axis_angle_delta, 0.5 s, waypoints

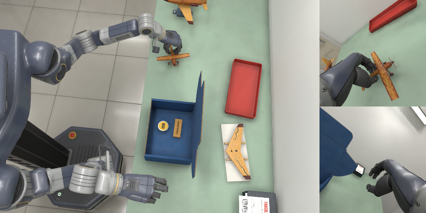R 514 -153 303, 47 0 -88, 88 -1 47, 24, tips 15 27 124, 24 67 126, 6 66 125, -10 40 66, -21 39 60. L 514 491 51, 0 0 -100, -97 -23 0, 9, tips 15 -34 124, 23 -60 125, 6 -58 125, -10 -40 62, -21 -39 56. Base. Camera 532 -238 1224, -4 36 -93, 99 10 0

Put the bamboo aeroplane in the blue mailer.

right position: 0.0 0.0 0.0; gripper: 2.4; thumb: 0.0 0.0 0.0; index: 0.0 0.0 0.0; middle: 0.0 -0.1 0.0; ring: 0.0 0.0 0.0; little: 0.0 0.0 0.0
left position: 0.0 0.0 2.7; rotation: -0.83 0.55 -0.03 0.1; gripper: 0.0; thumb: 0.0 -0.7 -0.2; index: -0.1 0.5 -0.2; middle: 0.0 0.4 -0.2; ring: 0.0 -0.1 -0.3; little: 0.0 -0.1 -0.3
base: 0.0 0.0 0.0
